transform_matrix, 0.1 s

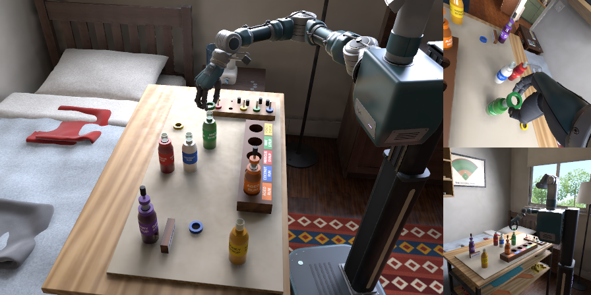R 516 -299 203, 0 0 -100, 77 63 0, 35, tips 15 22 124, 23 72 125, 6 73 125, -10 43 56, -22 41 51. Base. Camera 630 845 934, -11 -77 -63, -99 13 2
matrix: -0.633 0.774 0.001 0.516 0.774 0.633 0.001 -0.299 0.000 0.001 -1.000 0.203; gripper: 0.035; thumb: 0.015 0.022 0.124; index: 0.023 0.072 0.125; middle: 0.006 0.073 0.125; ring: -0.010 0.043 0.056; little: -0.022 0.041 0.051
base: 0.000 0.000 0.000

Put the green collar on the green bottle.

matrix: -0.633 0.775 0.000 0.517 0.775 0.633 0.001 -0.299 0.000 0.001 -1.000 0.199; gripper: 0.020; thumb: 0.016 0.036 0.121; index: 0.023 0.065 0.124; middle: 0.006 0.066 0.123; ring: -0.011 0.043 0.055; little: -0.021 0.041 0.051
